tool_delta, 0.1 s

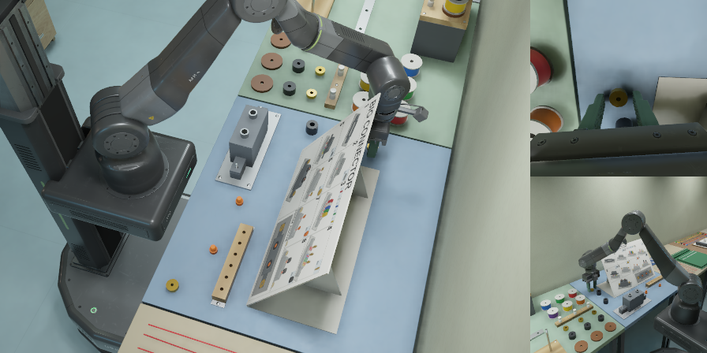R 260 1168 874, -1 100 0, -18 0 -98, 41. Base. Camera 1188, 0 83 56, 100 0 0

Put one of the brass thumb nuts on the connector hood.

R501500500500501500500 B500500500
